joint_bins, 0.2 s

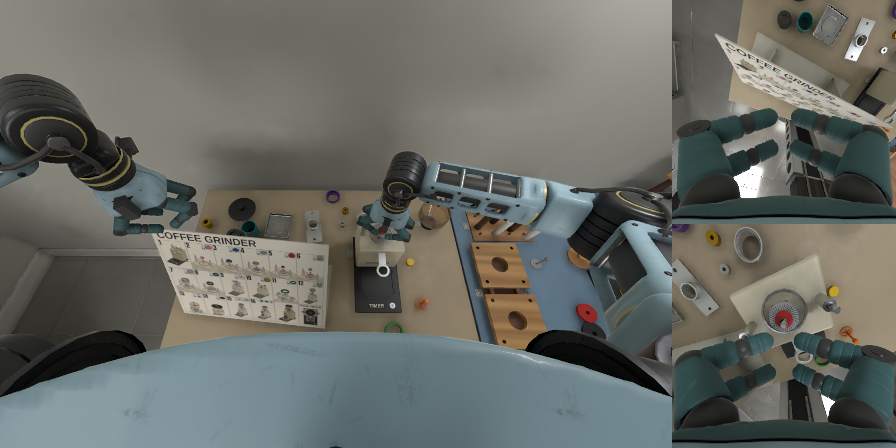R joints 60 41 -86 108 -116 82 1, 402 -120 948, 0 2 -100, -38 -92 -2, 17, tips 19 -17 109, 19 16 109, -19 16 109, -19 -16 109. L joints 120 87 -117 137 -87 91 -21, 333 299 1127, 0 0 -100, 34 -94 0, 11, tips 19 14 109, 19 -13 109, -19 -13 109, -19 13 109. Torso joints 843. Base. Head 0 62. Camera 118 1 1524, 47 0 -88, 0 -100 0

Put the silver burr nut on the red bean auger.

130 129 130 130 130 131 129 38 128 128 128 128 128 128 128 128 128 128 128 128 128 128 128 128 128 128 128 25 128 128 128 128 128 128 128 128 128 128 128 128 128 128 128 128 128 128
